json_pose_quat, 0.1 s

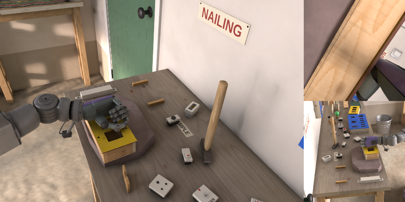R 750 104 105, 52 -84 -18, 85 53 0, 0, tips 17 43 103, 22 51 102, 7 34 79, -8 30 71, -18 31 64. Base. Camera 569 -379 601, 37 70 -62, 90 -44 3
{"arm": {"position": [0.750, 0.104, 0.105], "rotation": [0.559, 0.374, 0.670, -0.312], "gripper": 0.000, "thumb": [0.017, 0.043, 0.103], "index": [0.022, 0.051, 0.102], "middle": [0.007, 0.034, 0.079], "ring": [-0.008, 0.030, 0.071], "little": [-0.018, 0.031, 0.064]}, "base": [0.000, 0.000, 0.000]}

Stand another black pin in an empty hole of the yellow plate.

{"arm": {"thumb": [0.018, 0.046, 0.102], "index": [0.021, 0.048, 0.100], "middle": [0.006, 0.035, 0.080], "ring": [-0.008, 0.030, 0.072], "little": [-0.017, 0.031, 0.066]}}
